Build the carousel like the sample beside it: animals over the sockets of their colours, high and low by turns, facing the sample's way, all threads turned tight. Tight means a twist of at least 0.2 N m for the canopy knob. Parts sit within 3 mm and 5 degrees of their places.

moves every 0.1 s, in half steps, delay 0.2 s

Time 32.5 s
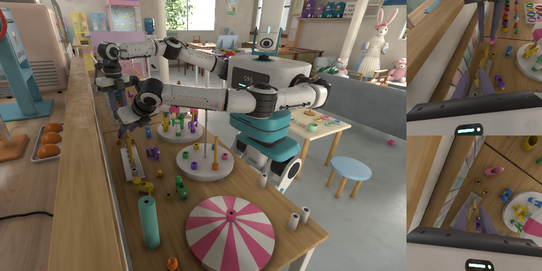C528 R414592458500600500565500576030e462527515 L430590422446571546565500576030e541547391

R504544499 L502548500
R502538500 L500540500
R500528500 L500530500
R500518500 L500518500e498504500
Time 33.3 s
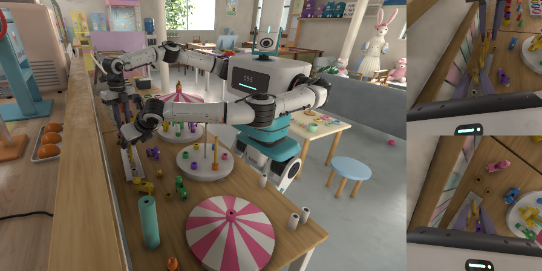C528 R415604458500600500565500576030e461531517 L430603422446571546565500576030e541553390

hold
R500498500500500500470
hold
hold
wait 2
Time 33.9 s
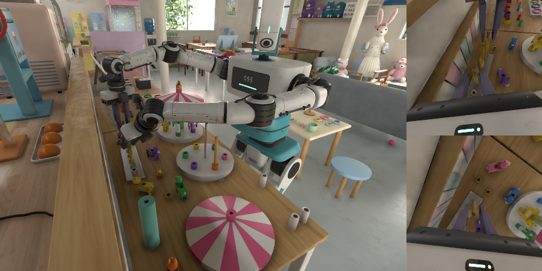C528 R415604458500600500565500576016e461531517 L430603422446571546565500576030e541553390

hold
R500494500
R500484500
R502466500
R502446500
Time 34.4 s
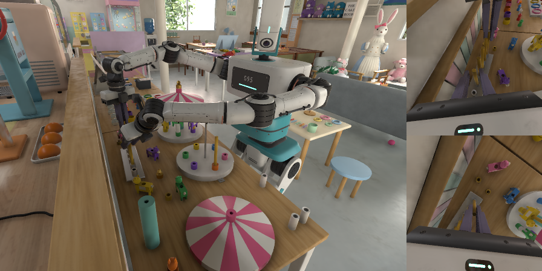C528 R415603458500600500565500576011e461530517 L430603422446571546565500576030e541553390

R510440500
R527448498
R551460498e512462526
R575466498e514456539
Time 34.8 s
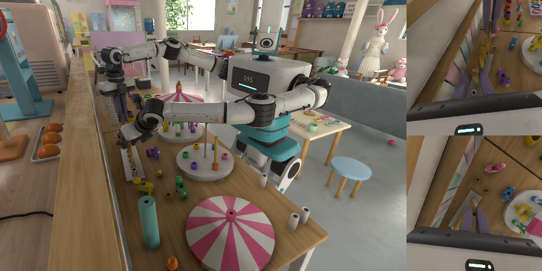C528 R417592457500600500565500576011e463525518 L430603422446571546565500576030e541553390

R596472498e515458543
R608480498e515462541
R614486499e516466535
R616490497e516470527
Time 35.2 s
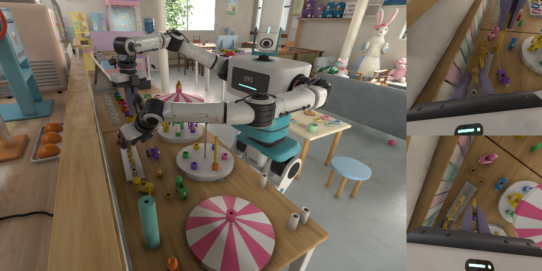C528 R434585457499600500565501576011e466515527 L430603422446571546565500576030e541553390

R616494497e517472517
R616496497e519472509
R618500495e518474503
R616504497e519474495
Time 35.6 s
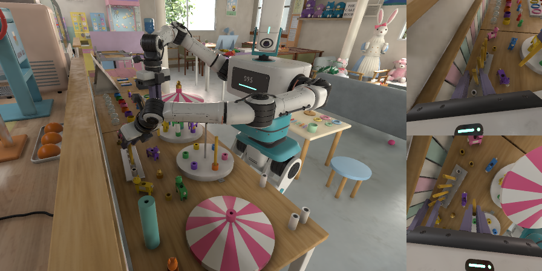C528 R459583457499600500565500576011e470509531 L430603422446571546565500576030e541553390

R610510496
R602516497
R584524498
R557530499
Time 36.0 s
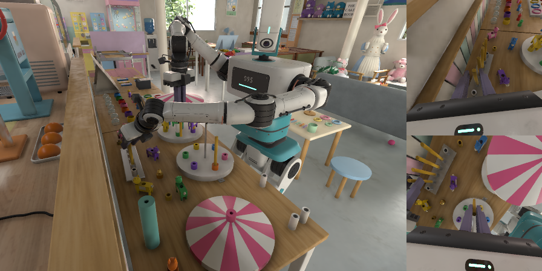C528 R483585456499600501565500576011e474503528 L430603422446571546565500576030e541553390

R533528499
R514522498
R504514499
hold
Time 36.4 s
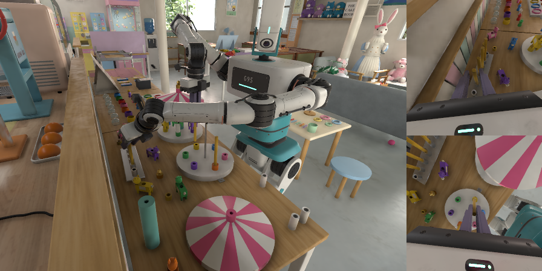C528 R495591456500600500565500576011e475503525 L430603422446571546565500576030e541553390

hold
hold
R500500500
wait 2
R500508502
R502516502
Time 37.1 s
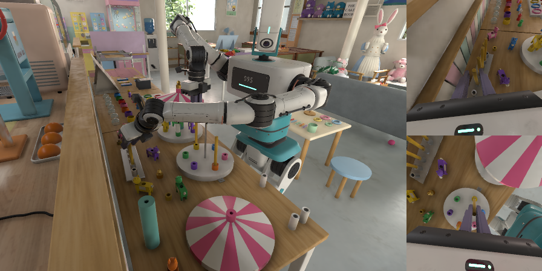C528 R495592456500600500565500576011e474503525 L430603422446571546565500576030e541553390

R502518502e500500498
R500516500e501500496
R500520500e497504495
R500526500e495506493
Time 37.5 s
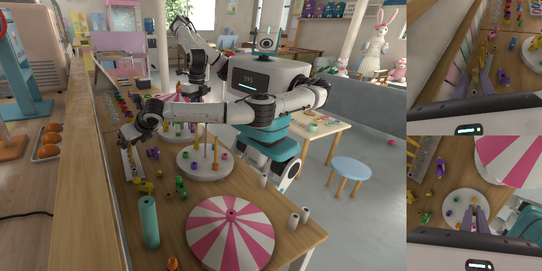C528 R495595456500600500565500576011e474504524 L430603422446571546565500576030e541553390

R500522500
R500516500
hold
R500506500
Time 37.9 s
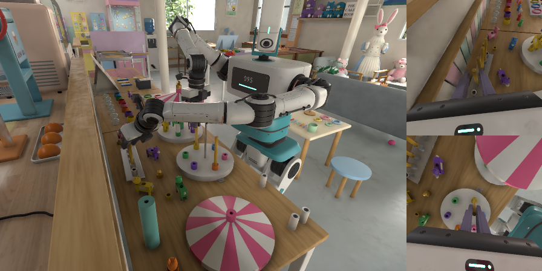C528 R495600456500600500565500576011e473505523 L430603422446571546565500576030e541553390

hold
hold
R500506500500500500514 L500500500500500500470
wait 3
L500500500
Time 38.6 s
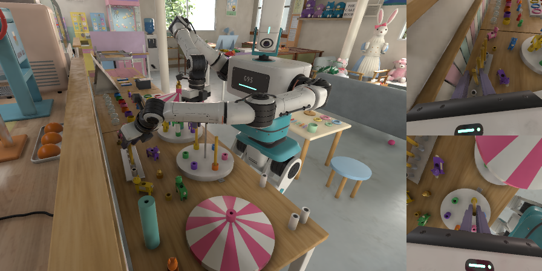C528 R495600456500600500565500576021e473505522 L430603422446571546565500576030e541553390

hold
hold
hold
R500494500 L500494500
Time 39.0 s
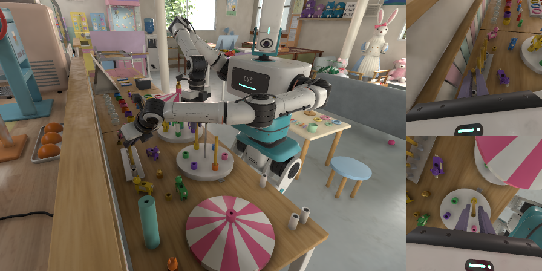C528 R495600456500600500565500576025e473505522 L430603422446571546565500576011e541553390

R500484500 L500480500
R500466500 L500462500
R500448500 L502446500
R496440499 L513442496
